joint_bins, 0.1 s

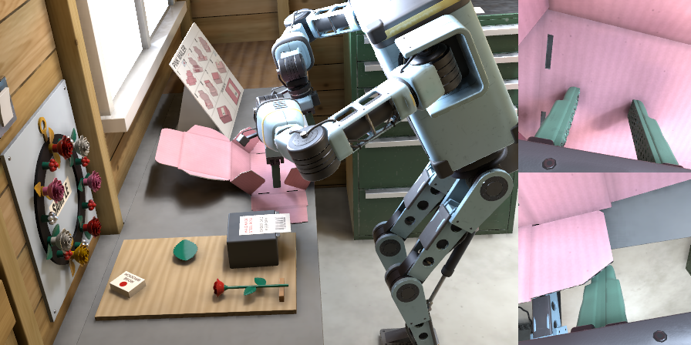R joints 93 45 -90 129 83 -89 85, 301 -164 40, -24 0 -97, 0 -100 0, 0. L joints 91 26 -86 106 68 -89 80, 428 70 15, 1 0 -100, 0 -100 0, 50. Torso joints 425. Base. Camera 451 1674 920, 1 -88 -48, -100 3 -8

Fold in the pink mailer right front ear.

131 130 131 122 133 126 120 0 128 128 128 128 128 128 128 116 128 128 128 128
